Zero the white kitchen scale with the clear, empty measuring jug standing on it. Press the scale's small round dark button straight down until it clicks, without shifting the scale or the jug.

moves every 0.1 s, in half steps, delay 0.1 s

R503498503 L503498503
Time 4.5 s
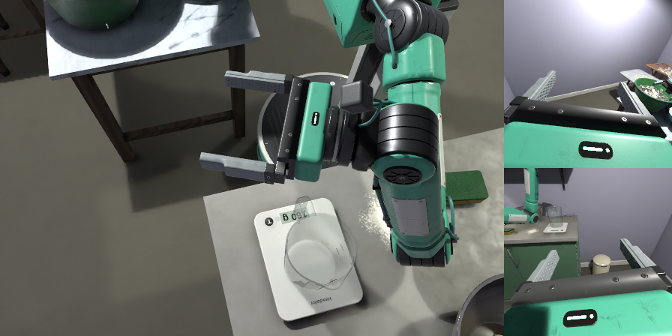C566 R441665440515507401403482484110e475715557 L491610314402507519520507598110e582691300

L500496497503496500500
L494492489506490497500
L488488480511480494500
L482486475515472493500
L481488474518468492500
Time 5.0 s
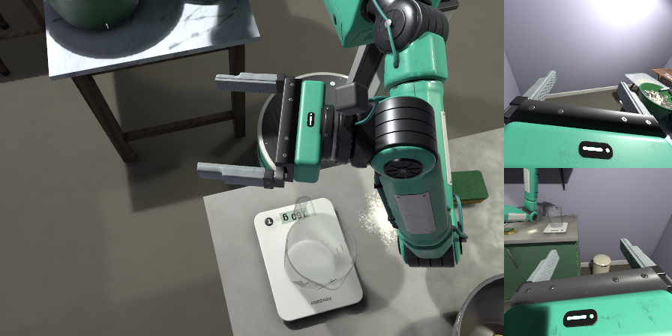C566 R441665440515507401403482484110e475714557 L488609310401510510510501600110e584687299

L482494472520466491500
L485500475521466492500
L488506478521466492500
L490512482520466491500
R500498503 L493516485520466491489
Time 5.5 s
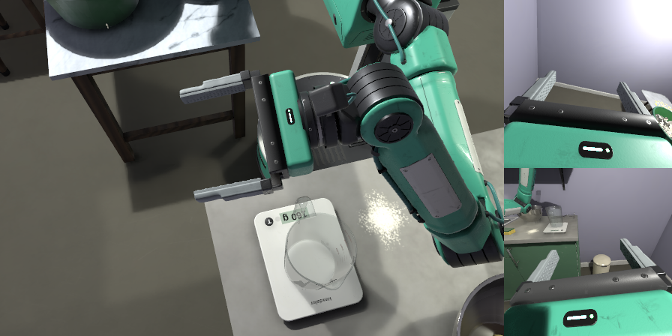C566 R441665440515507401403482484110e475715557 L484609303403518482479483596110e594671297

L497522489520466491500
L500528492520466491484
L503534494520468491500
L504538498520468491488
L507544501520466491500
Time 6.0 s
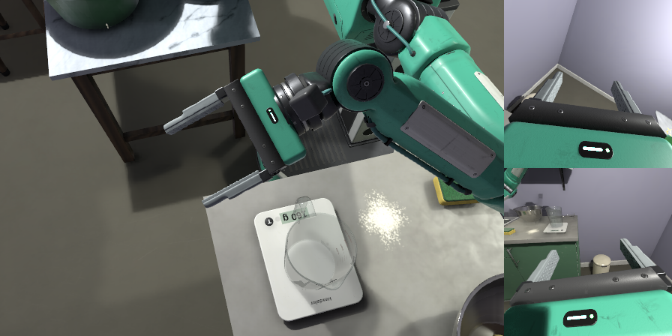C566 R441665441515507401403482484110e475714557 L482617300415531459450470581078e609644301

L511546505520466491488
L514552508520466491500
L517556511521468492489
L519560515521468492500
L520562516521466490488
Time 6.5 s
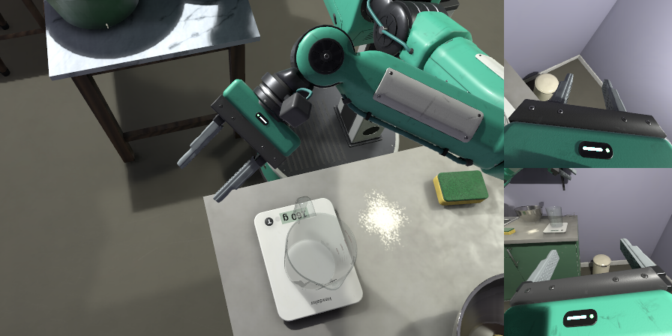C566 R441665441515507401403482484110e475714557 L485631301433546442426462556053e609628306

L523566519521466490500
L526570525520466491488
L530574526520468491500
L532576527521468490488
L533578529521466490500
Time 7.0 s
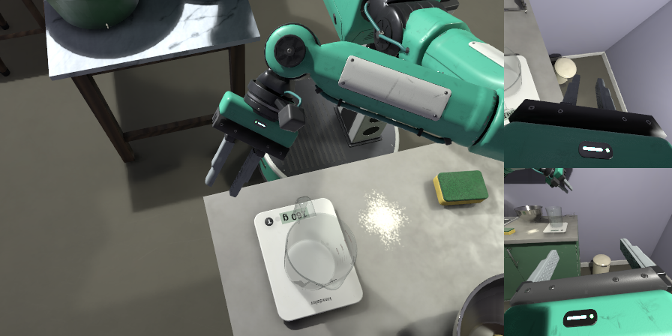C566 R441665441515507401403482484110e475714557 L492652307459564435410462520017e602615309

L533580532520466491491
L536584534520468491500
L538586536521468490495
L541588536522466491500
L541590539522466491500
